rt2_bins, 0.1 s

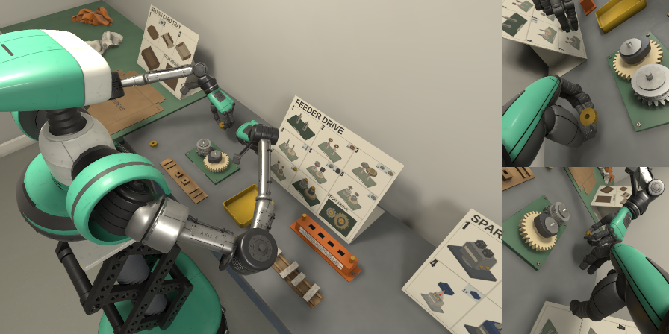R 491 -70 138, 37 10 -92, -2 99 10, 52, tips 14 13 125, 24 80 126, 6 80 125, -10 40 66, -21 39 59. L 522 139 85, 1 0 -100, -17 99 -1, 21, tips 15 -28 124, 24 -65 125, 6 -64 125, -10 -41 57, -22 -41 51. Base. Camera -30 -687 938, 43 51 -75, 76 -65 0

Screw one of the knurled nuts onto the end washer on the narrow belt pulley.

0 130 123 128 128 125 128 118 128 128 128 128 128 128 128 128 128 128 128 128 128 128 128 109 124 132 128 128 128 238 128 128 128 128 128 128 128 128 128 128 128 128 128 128 128 128 128 128
